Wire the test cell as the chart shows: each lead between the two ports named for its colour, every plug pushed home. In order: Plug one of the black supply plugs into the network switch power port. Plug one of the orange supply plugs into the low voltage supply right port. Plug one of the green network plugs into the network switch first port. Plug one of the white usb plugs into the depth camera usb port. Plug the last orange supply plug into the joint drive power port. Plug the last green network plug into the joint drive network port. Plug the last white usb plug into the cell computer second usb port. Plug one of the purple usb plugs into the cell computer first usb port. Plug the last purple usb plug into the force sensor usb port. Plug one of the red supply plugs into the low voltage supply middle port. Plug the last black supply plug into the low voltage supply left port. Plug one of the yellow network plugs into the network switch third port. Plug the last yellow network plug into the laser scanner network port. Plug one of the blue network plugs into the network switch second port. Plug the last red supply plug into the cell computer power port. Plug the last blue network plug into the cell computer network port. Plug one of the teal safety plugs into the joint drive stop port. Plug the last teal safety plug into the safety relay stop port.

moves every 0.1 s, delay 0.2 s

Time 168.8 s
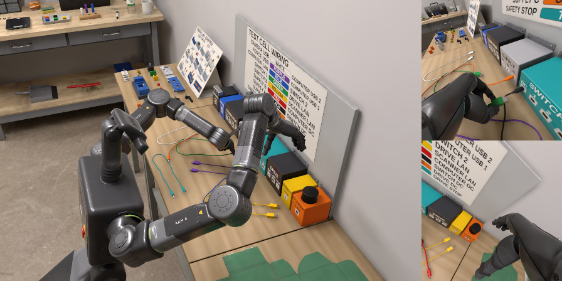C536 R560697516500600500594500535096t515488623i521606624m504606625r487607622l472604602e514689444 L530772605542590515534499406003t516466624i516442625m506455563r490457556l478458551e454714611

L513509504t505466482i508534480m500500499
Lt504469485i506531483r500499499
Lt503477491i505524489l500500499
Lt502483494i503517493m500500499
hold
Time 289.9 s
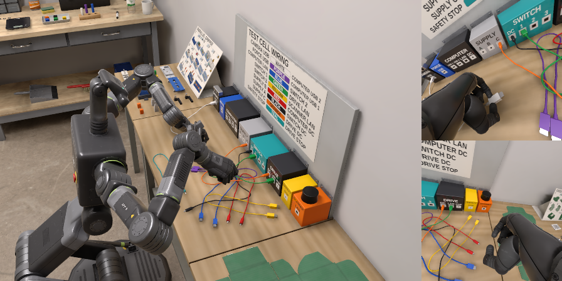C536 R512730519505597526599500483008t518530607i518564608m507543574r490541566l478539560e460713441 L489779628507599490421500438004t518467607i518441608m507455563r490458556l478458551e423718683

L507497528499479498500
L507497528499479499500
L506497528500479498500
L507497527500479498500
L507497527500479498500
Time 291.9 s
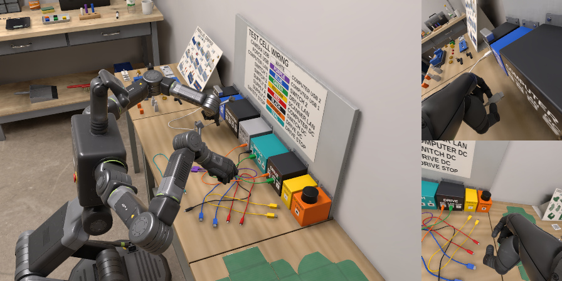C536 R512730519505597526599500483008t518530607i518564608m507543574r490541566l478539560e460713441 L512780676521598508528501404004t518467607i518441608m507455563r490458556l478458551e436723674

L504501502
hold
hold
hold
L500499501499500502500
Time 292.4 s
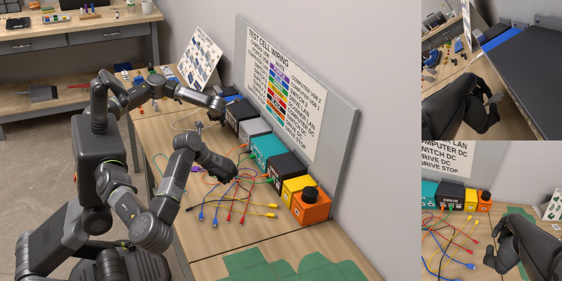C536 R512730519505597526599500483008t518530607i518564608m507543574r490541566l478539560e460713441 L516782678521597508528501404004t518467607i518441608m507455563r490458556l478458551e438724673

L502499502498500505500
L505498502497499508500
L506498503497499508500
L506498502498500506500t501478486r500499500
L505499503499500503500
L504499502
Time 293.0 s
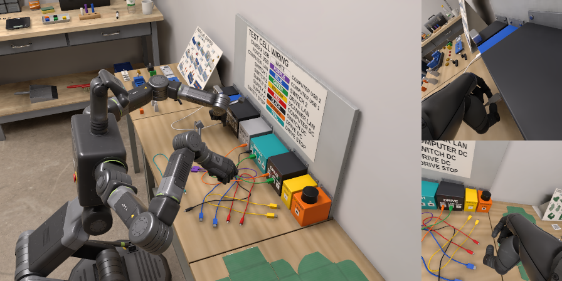C536 R512730519505597526598500483008t518530607i518564608m507543574r490541566l478539560e460713441 L518782678511599504529500404004t518467607i518441608m507455563r490458556l478458551e443725667

L502499502
L502498501
hold
hold
hold
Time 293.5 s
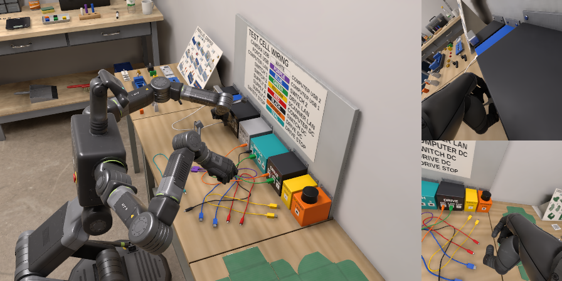C536 R512730519505597526599500483008t518530607i518564608m507543574r490541566l478539560e460713441 L518782679509600503529500404004t516467607i518440609m507455563r490457556l478458551e444725666

R499499500 L503499499500500499500
L504498500500498499500
L507498500500497500500
L509498500500497500500t504480487i505522483
L509498500500498499500
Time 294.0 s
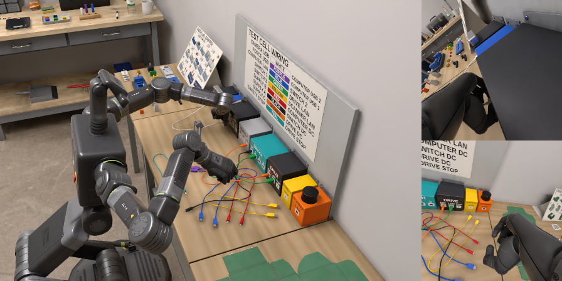C536 R512730519505597526599500483008t518530607i518564608m507543574r490541566l478539560e460713441 L519782680509599503531500405004t514466606i518440609m507455563r490457556l478458551e445726664

L508498500
L507498500
L506499500
L504499500t509480488
hold
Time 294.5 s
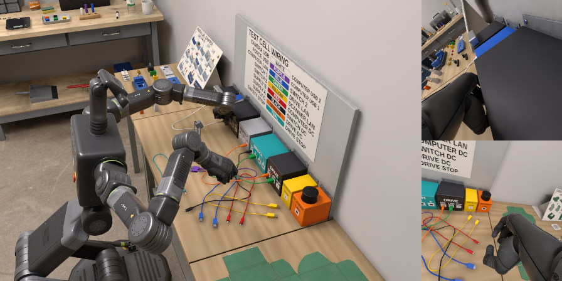C536 R512730519505597526599500483008t518530607i518564608m507543574r490541566l478539560e460713441 L521782680509599504534500406003t511466606i518440609m507455563r490457556l478458551e447726662

L503499500
hold
hold
L502499500t507481488i504521484
L501499500t507486492i503517488e501496498
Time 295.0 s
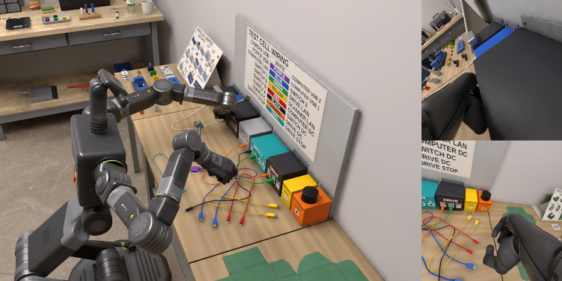C536 R512730518505597526599500483008t518530607i518564608m507543574r490541566l478539560e460713441 L521782680509599504534500406003t513466606i519440609m507455563r490457556l478458551e447726662

L500499500501500497500t507488494i503515490
L499499501502500493500t507490495i502513492
L499500501504500488500t506492496i502511493
L499499501506500484500t504492496i502510494
L499499501506500482500t503493496i501509494
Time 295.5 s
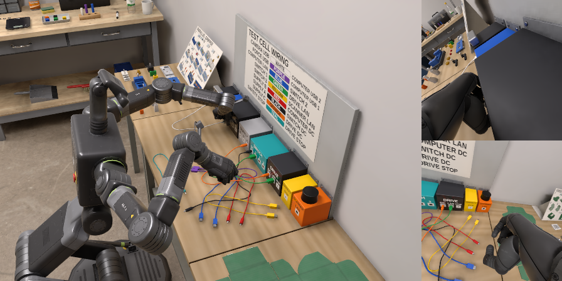C536 R512730518505597526598500483008t518530607i518564608m507543574r490541566l478539560e460712441 L521782680517598506534500406004t517467607i519441609m507455563r490457556l478458551e444725665

L499499501506500482500i502508495
L500499501505500484500t502494497
L500498501504500489500
L500498501502500494500i501507495
Li501507496
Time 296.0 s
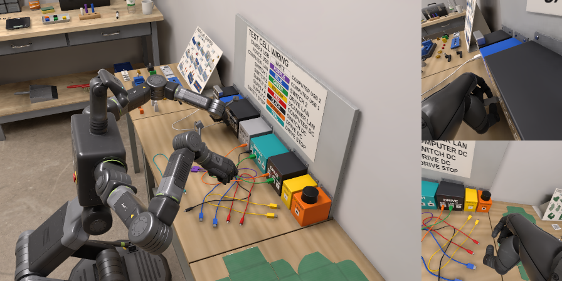C536 R512730518505597526599500483008t518530607i518564608m507543574r490541566l478539560e460712441 L522782681542590516534501406004t518467607i519441608m507455563r490457556l478458551e437726673

Lt502495498
L499499501500500499500
hold
hold
Lt502489494i502512493m500500501r500500501l501501501
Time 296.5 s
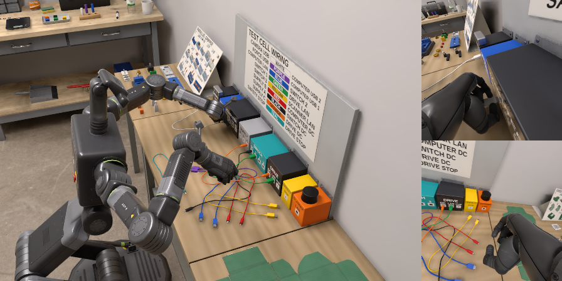C536 R512730518505597526599500483008t518530607i518564608m507543574r490541566l478539560e460712441 L522782681544589516534500406005t518467607i519441608m507455563r490457556l478458551e437726674

Lt503482490i504518488m500500502
L498499501t503478487i505521485m500500501
L496499500t503477486e501496500
L494499499i505521485m500500499r500500499l500500499
L492498498
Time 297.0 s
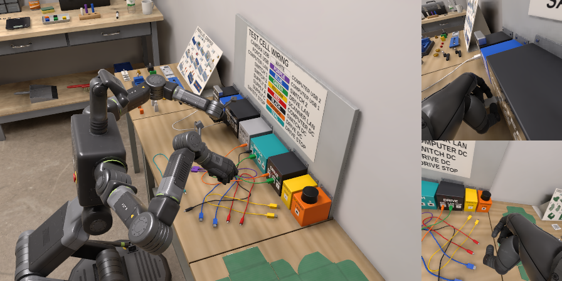C536 R512730518505597526599500483008t518530607i518564608m507543574r490541566l478539560e460713441 L522782680544589516534500406004t519468607i518441608m507455564r490457557l478459552e437726674

L492498499t501481489i504518489m500500499r500499499l500499499
L493499499500500501500t500485492i503514492m500499498r500499498l500499499
Lt499489494i502511494
Lm500500499r500500499
hold
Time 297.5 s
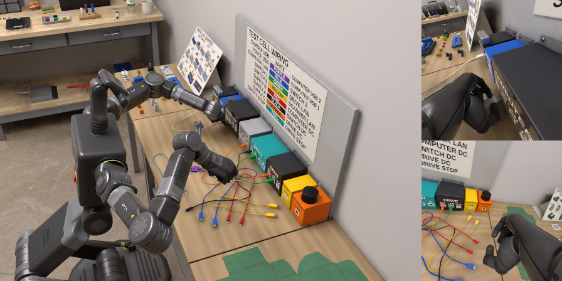C536 R512730519505597526599500483008t518530607i518564608m507543574r490541566l478539560e460713441 L519782680543589516534501406005t519468607i518441608m507454562r490457555l478458550e435725675

hold
hold
L500499500501501499500
L502499500503503498500
L503499501504504498500
L504499502504504498500
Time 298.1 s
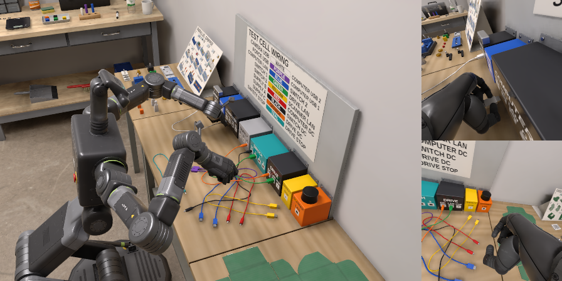C536 R512730519505597526599500483008t518530607i518564608m507543574r490541566l478539560e460713441 L520782679544588517533501406005t519468607i518441608m507455562r490457555l478458550e435725675

L505499503503502498500
L505499503
L503499502
L502498501
Lt501486493i503513492m500500501r500500501l501500501
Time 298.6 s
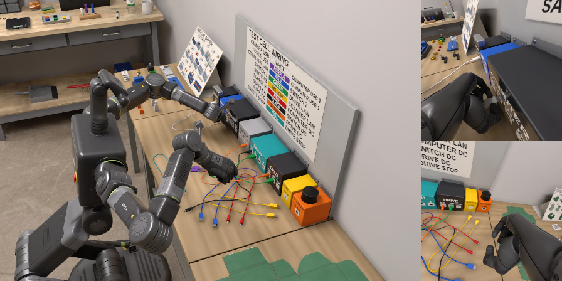C536 R512730519505597526599500483008t518530607i518564608m507543574r490541566l478539560e460713441 L522782681546586519529505405005t518468607i518441608m507455562r490457555l478458550e436726675

Lt501484491i503515490
L501498501t501482490i503517489
Lt502481488i502519487
Lt503479487i503521485
Lt504478486i504522484
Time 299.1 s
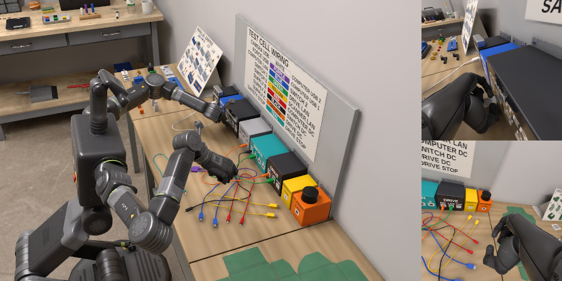C536 R512730519505597526599500483008t518530607i518564608m507543574r490541566l478539560e460713441 L522782681547586519529505405004t517467607i520441608m507455562r490457556l478458551e436726674

hold
hold
hold
hold
L500499500500499500500
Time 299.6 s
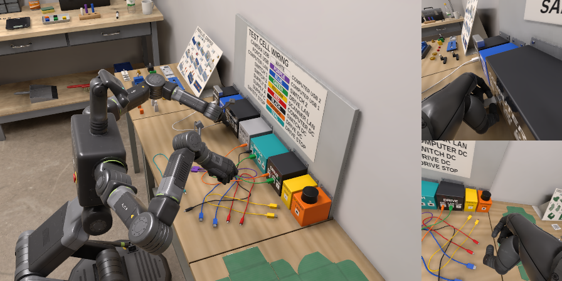C536 R512730518505597526599500483008t518530607i518564608m507543574r490541566l478539560e460713441 L522782681547586519529505404004t517467607i518441608m507455562r490457556l478458551e436726674

L501499500500498500500
L501499499500497500500
L501498499501497500500
L501498499503498501500
L501498499504499501500
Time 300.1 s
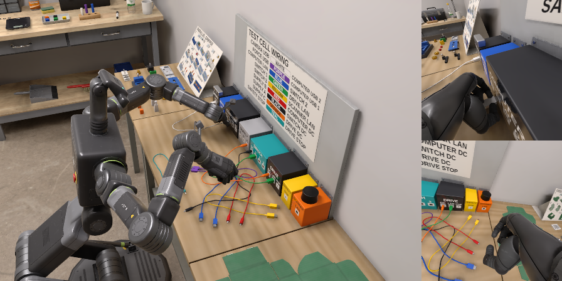C536 R512730519505597526599500483008t518530607i518564608m507543574r490541566l478539560e460713441 L523782680546586521532506406004t518467607i518441608m507455562r490457556l478458551e437726673

L502498499503499501500
L502498500500499500500
L502498500497499498500
L501498500494500497500
L501498500493500497500
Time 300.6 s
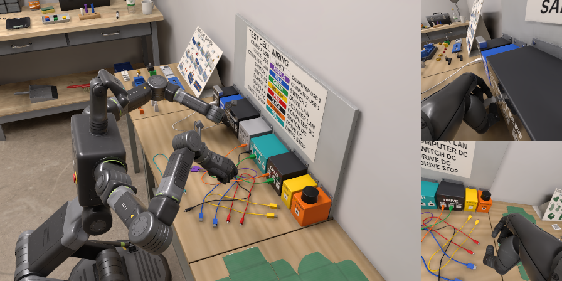C536 R512730519505597526599500483008t518530607i518564608m507543574r490541566l478539560e460713441 L523782680544586524534508406004t518467607i518441608m507455562r490457556l478458551e439726672

L502498501495500498500
hold
L502498500501500500500
L503498500503500501500
hold
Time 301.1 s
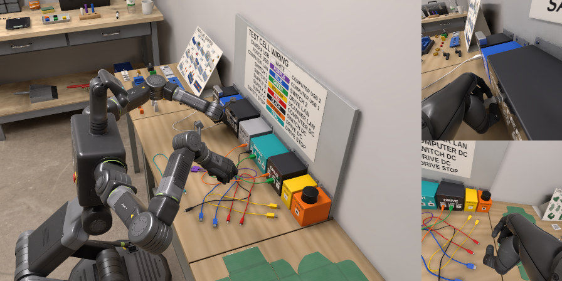C536 R512730519505597526599500483008t518530607i518564608m507543574r490541566l478539560e460713441 L523782680546587519534502406004t518467607i518441608m507455562r490457556l478458551e437727673

L502498500502501500500
hold
hold
L502498500
hold
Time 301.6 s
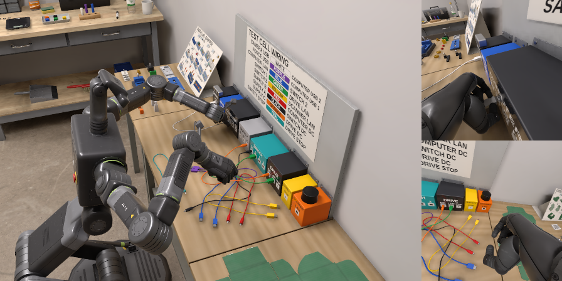C536 R512730519505597526599500483008t518530607i518564608m507543574r490541566l478539560e460713441 L523782680546586521534505406004t518467607i518441608m507455562r490457556l478458551e438727673

L503498501
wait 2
L504498500
hold
L505498500
L505498501
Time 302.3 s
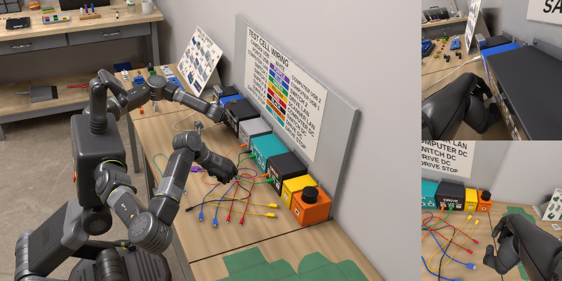C536 R512730519505597526599500483008t518530607i518564608m507543574r490541566l478539560e460713441 L523782680546586521534505406004t518467607i518441608m507455562r490457556l478458551e438727672

hold
hold
hold
L504498501
hold
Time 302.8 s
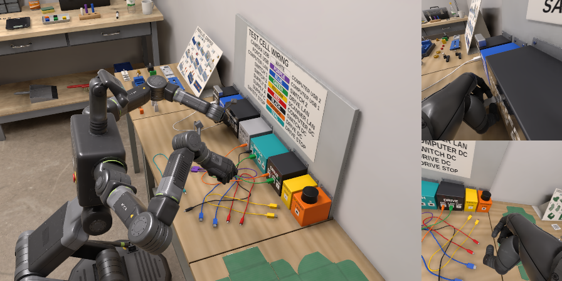C536 R512730519505597526599500483008t518530607i518564608m507543574r490541566l478539560e460713441 L523782681546586521534505406004t517467607i518441608m507455562r490457556l478458551e438727672

hold
L503498501t502480488i505520487
L502498501t502483490i504518489
L500499501t501484491i503517490
L499499500t501488494i503512493e500497500
Lt500496498i500505498e501496499
Lt500501500i499500500
Lt500502500i498499500
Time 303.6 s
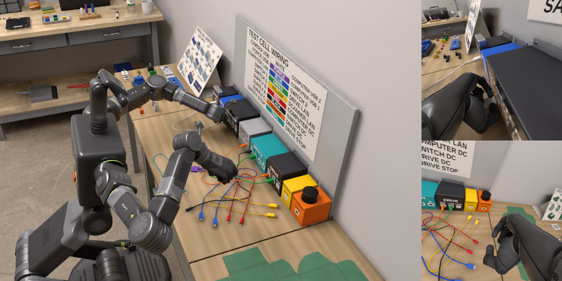C536 R512730519505597526599500483008t518530607i518564608m507543574r490541566l478539560e460713441 L523782681546586521534505406004t517467606i520441609m507455562r490457556l478458551e438726673

Lt500503501i499498500
Lt500503501i499498500
Lt500504500i499495499m500501502r500501501l500501501
Lt501502499m500501505r500500503l500500503
Lm500501506r500501504l500501504
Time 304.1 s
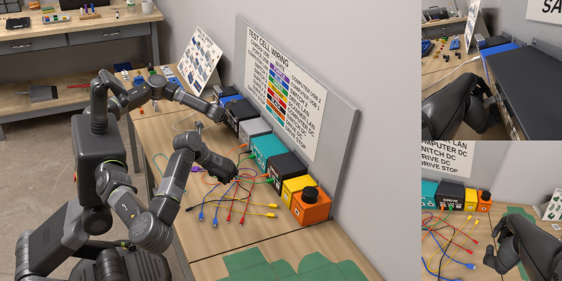C536 R512730518505597526598500483008t518530607i518564608m507543574r490541566l478539560e460713441 L523782680546586521534505406010t517471607i518437609m507455563r490457556l478458551e438726672

Li500500499m500500506r500503505l501502506
L498499501i500501500m500500506r500502506
L497499500498499502500m500501505l500501502
L495499499497499504500l500500502
L492499498495499508500r500500502
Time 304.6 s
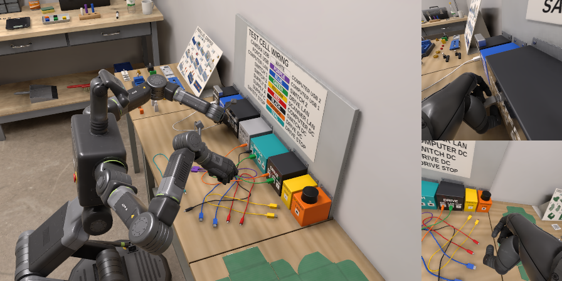C536 R512730518505597526599500483008t518530607i518564608m507543574r490541566l478539560e460713441 L523782680545587521534505406011t518472606i517435608m507456572r490460564l479460558e438726673

L489499497493500510500m500500501
L488499497493499510500l500501501
L488499497494499509500
L491499497496500506500
L494499498498500503500
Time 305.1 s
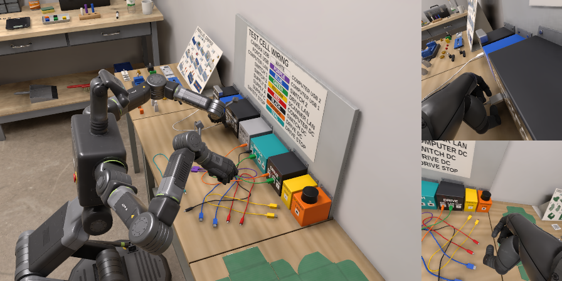C536 R512730518505597526599500483008t518530607i518564608m507543574r490541566l478539560e460713441 L518783678531594512535500406011t518472606i517435608m507457574r490460566l478461559e438725672

L496500500
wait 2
Lt500497500i501503500
Lt500495500i501505500
Li501505500
Lt500497500i500505500
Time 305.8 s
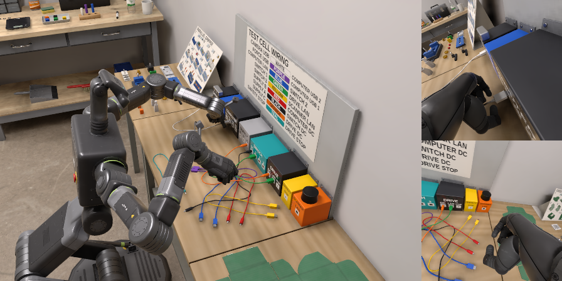C536 R512730518505597526599500483008t518530607i518564608m507543574r490541566l478539560e460713441 L516783678529595511535500406009t518471606i518436608m507457574r490460566l478461560e438725673

Lt500498500i500505500
Lt500498500i501505500
Lt500498500i501505500
Lt500497500i501505500
Lt500497500i500504499
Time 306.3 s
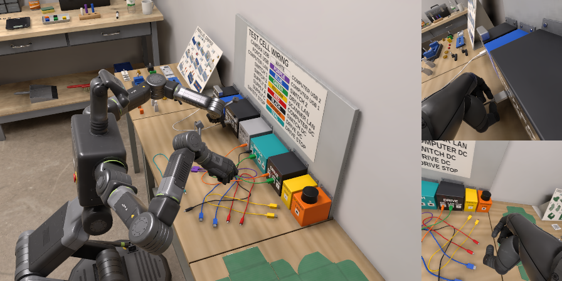C536 R512730518505597526599500483008t518530607i518564608m507543574r490541566l478539560e460713441 L516783678529595511535500406000t518465606i519444608m507457574r490460566l478461560e438725673

Lt500497500i500500499
Lt500498499i500504498
Lt500497497i501506497m500500498r500500498l501499498
Lm500500497r500500497
L500499500t500496498m500500497l501500497
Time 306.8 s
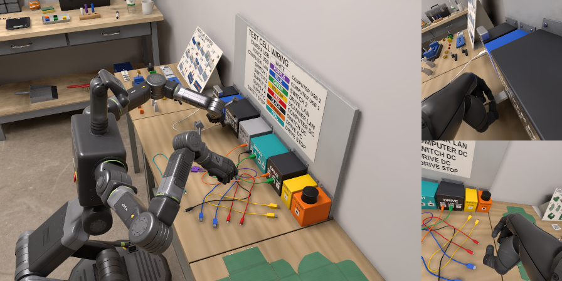C536 R512730518505597526599500483008t518530607i518564608m507543574r490541566l478539560e460713441 L516783678529595511535500406000t518463607i519447608m507457574r490460566l478461560e438725673

L502499500i501506497m500500497r500500497l500500498
L505499501t501495498m500500497r500500497l500500498
L507498502t501494497i501507496m500500497r500500497l500500498
L509498503t502493497m500500497r500500497l501499498
L510498504i502508495m500500497l500499498
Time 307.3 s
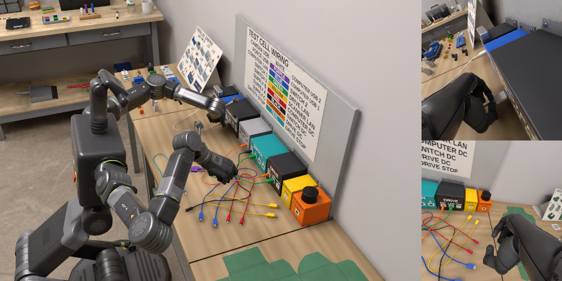C536 R512730519505597526599500483008t518530607i518564608m507543574r490541566l478539560e460713441 L517783678528595511535500406000t517463606i519447608m507457569r490460561l479460556e438725672

L510498504t502492496i502509495r500499498l500499498
L509498504i502510494m500499498
Lt501491495r499499499
Lt501490495i501511493r499499499
Li502512493m500499499l500499499
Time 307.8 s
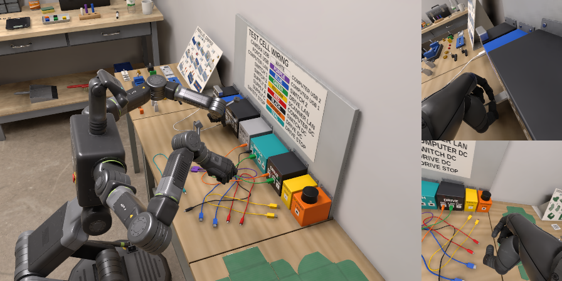C536 R511730518505597526599500483008t518530607i518564608m507543574r490541566l478539560e460713441 L518783679528595511536500407000t517463606i520447609m507456565r490459558l479459553e439726671

Lt503489494i503512492r500499499
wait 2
L507499502i503513492m500500499r500499499l500500499
L504499502
L502499502500500500500
L501499501
L501499501t502493496i502507494m500500502r500501502l500501501
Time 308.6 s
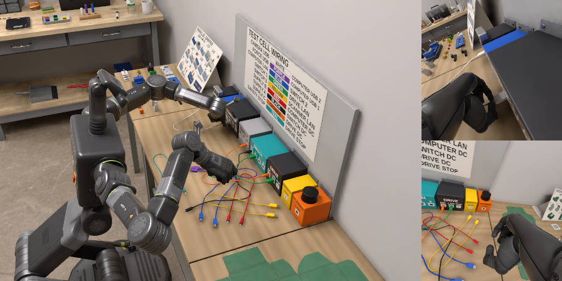C536 R511730518505597526598500483008t518530607i518564608m507543574r490541566l478539560e460713441 L518783679529595511535500406000t516463606i519447609m507455563r490457556l478458551e439726672

Lt501502499i500496498m499502506r500504504l501502505
Lt501508500i499488499m499500508r500502508
Lt500510501i498487500m500500506r500501507l501501507
Lt500510502i497487501m500500502
Lt500504501i499495501m500501504r500500502l500501502
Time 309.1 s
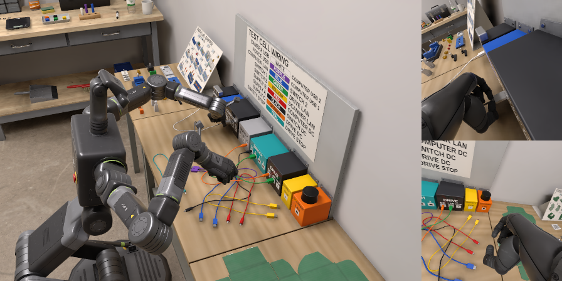C536 R512730518505597526598500483008t518530607i518564608m507543574r490541566l478539560e460713441 L518783679528595511535500406004t517467605i519440607m506456570r490460562l478460556e439725672

Li499500500m500501503r500500501l500500501
Lt500499500i500502500r500500501
L497496500
L496492499
L492487498e496490503
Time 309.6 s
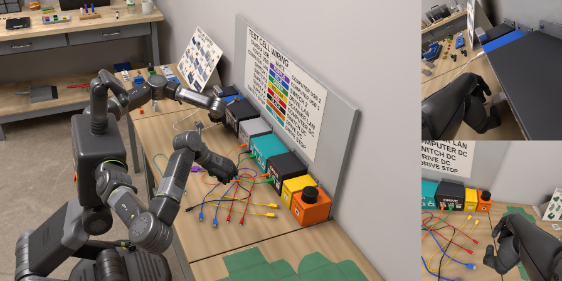C536 R512730518505597526599500483008t518530607i518564608m507543574r490541566l478539560e460713441 L518783679528595511535500406013t517473607i517433608m506457574r490460566l478461560e439725672

L488483497
L480480494
L474480491
L469480490
L468481490
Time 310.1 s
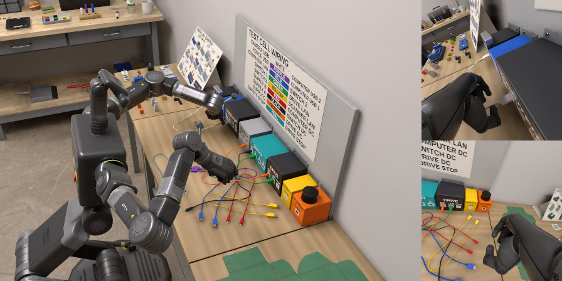C536 R512730518505597526599500483008t518530607i518564608m507543574r490541566l478539560e460713441 L512776677528595511535500406012t517472607i517434608m506457574r490460566l478461560e434720676

L473485491
L481489494e490492506
L490494496
L496497499
hold
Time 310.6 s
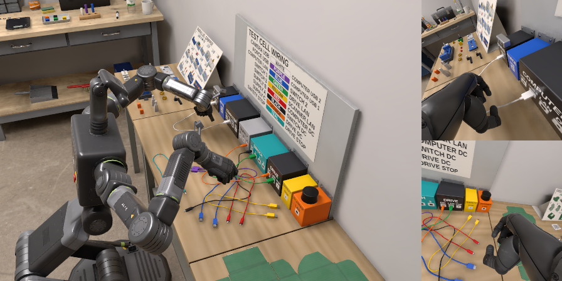C536 R512730519505597526599500483008t518530607i518564608m507543574r490541566l478539560e460713441 L500769673529595511535500406012t517472607i517434608m506457574r490460566l478461560e427716680

hold
L499500498499503501500t500501500i500499500
L498500495499508501500
L498500491500513500500
L498500489500518500500
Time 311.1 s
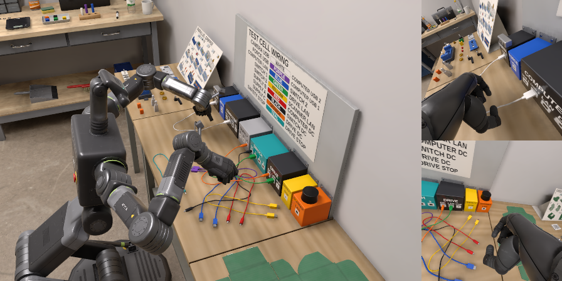C536 R512730519505597526599500483008t518530607i518564608m507543574r490541566l478539560e460713441 L500769672528596509533500406013t517473607i517433608m506457574r490460566l478461560e426717681

L498500487500520501500
L497500487500521501500
L498501487500521501500
L498501487499521501500e487497507
L498501487499520501500
